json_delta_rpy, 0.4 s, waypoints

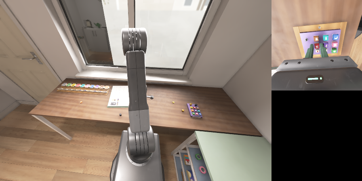R 417 10 42, 0 0 -100, -100 0 0, 22. Base. Camera -87 8 739, 71 7 -70, 10 -100 0

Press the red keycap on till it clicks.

{"arm": {"position": {"x": -0.5, "y": 0.3, "z": 8.7}}, "base": {"forward": 0.0, "left": -0.1, "turn_left": 0.0}}
